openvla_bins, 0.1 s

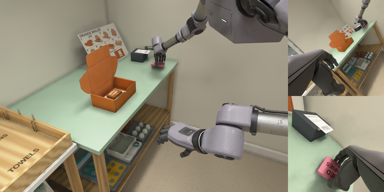R 105 -257 1619, 1 84 54, 26 -52 81, 51, tips 15 14 125, 23 80 126, 5 80 125, -14 81 122, -34 74 109. L 106 166 696, -21 65 73, 60 67 -43, 56, tips 15 -11 124, 24 -82 125, 5 -82 125, -14 -82 122, -35 -82 109. Base. Camera 1430, -1 -84 -53

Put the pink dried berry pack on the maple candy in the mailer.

128 115 120 128 128 128 97 128 127 128 128 129 128 128 128 128 128 128 128 128 128 128 128 128 128 128 128 128 147 128 128 128 128 128 128 128 128 128 128 128 128 128 128 128 128 128 128
